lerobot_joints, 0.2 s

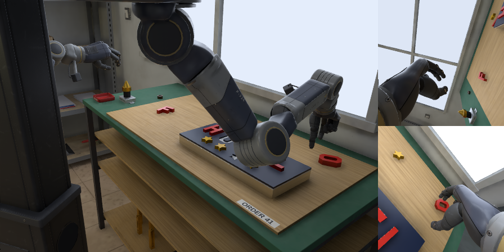R joints 73 45 -46 70 41 -67 -15, 495 -551 107, -1 1 -100, 96 -26 -2, 71, tips 15 4 124, 24 89 125, 6 89 125, -10 41 66, -21 39 59. L joints 63 21 -53 108 62 -49 -77, 565 210 273, 82 0 -57, -36 78 -52, 22, tips 15 -28 124, 24 -65 126, 6 -65 125, -10 -40 66, -21 -39 60. Torso joints 700. Base. Camera -502 -443 533, 88 28 -39, 31 -95 1
{"right_j1.pos": 73.2, "right_j2.pos": 44.6, "right_j3.pos": -46.4, "right_j4.pos": 70.1, "right_j5.pos": 40.6, "right_j6.pos": -67.3, "right_j7.pos": -14.5, "right_grip.pos": 74, "right_thumb_x.pos": 14.6, "right_thumb_y.pos": 3.6, "right_thumb_z.pos": 124.4, "right_index_x.pos": 23.9, "right_index_y.pos": 89.3, "right_index_z.pos": 125.2, "right_middle_x.pos": 6.5, "right_middle_y.pos": 89.3, "right_middle_z.pos": 125.2, "right_ring_x.pos": -9.8, "right_ring_y.pos": 40.5, "right_ring_z.pos": 66.0, "right_little_x.pos": -20.9, "right_little_y.pos": 38.9, "right_little_z.pos": 59.4, "left_j1.pos": 63.3, "left_j2.pos": 21.2, "left_j3.pos": -52.6, "left_j4.pos": 108.3, "left_j5.pos": 62.3, "left_j6.pos": -48.6, "left_j7.pos": -76.8, "left_grip.pos": 23, "left_thumb_x.pos": 15.2, "left_thumb_y.pos": -28.2, "left_thumb_z.pos": 124.4, "left_index_x.pos": 23.9, "left_index_y.pos": -65.0, "left_index_z.pos": 125.7, "left_middle_x.pos": 6.4, "left_middle_y.pos": -65.0, "left_middle_z.pos": 125.2, "left_ring_x.pos": -10.0, "left_ring_y.pos": -40.0, "left_ring_z.pos": 66.1, "left_little_x.pos": -21.5, "left_little_y.pos": -39.5, "left_little_z.pos": 59.6, "t1.pos": 699.6, "forward.pos": 0.0, "left.pos": 0.0, "turn_left.pos": 0.0}

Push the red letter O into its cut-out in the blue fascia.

{"right_j1.pos": 67.5, "right_j2.pos": 52.7, "right_j3.pos": -43.8, "right_j4.pos": 52.3, "right_j5.pos": 49.4, "right_j6.pos": -61.1, "right_j7.pos": -26.8, "right_grip.pos": 74, "right_thumb_x.pos": 14.6, "right_thumb_y.pos": 3.7, "right_thumb_z.pos": 124.4, "right_index_x.pos": 23.9, "right_index_y.pos": 89.2, "right_index_z.pos": 125.2, "right_middle_x.pos": 6.4, "right_middle_y.pos": 89.2, "right_middle_z.pos": 125.2, "right_ring_x.pos": -9.8, "right_ring_y.pos": 40.6, "right_ring_z.pos": 65.6, "right_little_x.pos": -20.6, "right_little_y.pos": 38.9, "right_little_z.pos": 59.4, "left_j1.pos": 63.4, "left_j2.pos": 21.3, "left_j3.pos": -52.6, "left_j4.pos": 108.3, "left_j5.pos": 62.3, "left_j6.pos": -48.7, "left_j7.pos": -76.7, "left_grip.pos": 23, "left_thumb_x.pos": 15.1, "left_thumb_y.pos": -28.3, "left_thumb_z.pos": 124.4, "left_index_x.pos": 23.9, "left_index_y.pos": -65.1, "left_index_z.pos": 125.7, "left_middle_x.pos": 6.4, "left_middle_y.pos": -64.8, "left_middle_z.pos": 125.1, "left_ring_x.pos": -10.1, "left_ring_y.pos": -39.9, "left_ring_z.pos": 66.1, "left_little_x.pos": -20.9, "left_little_y.pos": -39.6, "left_little_z.pos": 59.0, "t1.pos": 699.5, "forward.pos": 0.0, "left.pos": 0.0, "turn_left.pos": 0.0}
